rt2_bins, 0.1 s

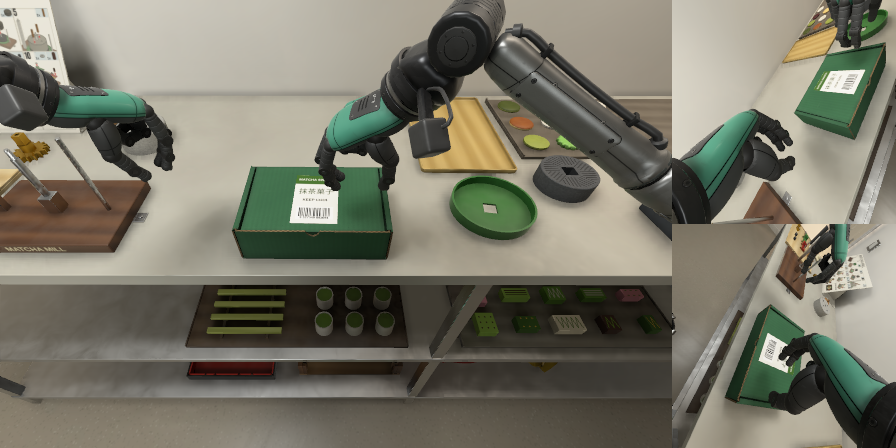R 481 -34 1008, 17 -14 -97, 26 96 -10, 50, tips 15 15 124, 24 81 126, 6 79 125, -10 40 66, -22 39 59. L 502 262 1016, 8 -5 -100, -81 57 -9, 14, tips 15 -32 124, 24 -61 125, 6 -61 126, -10 -40 66, -21 -39 59. Base. Head 0 41. Camera 133 1 1304, 67 0 -74, 0 -100 0

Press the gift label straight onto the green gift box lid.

0 124 111 133 128 128 128 122 128 128 128 128 128 128 128 128 128 128 128 128 128 128 128 128 128 128 128 128 128 218 128 128 128 128 128 128 128 128 128 128 128 128 128 128 128 128 128 128 128 128
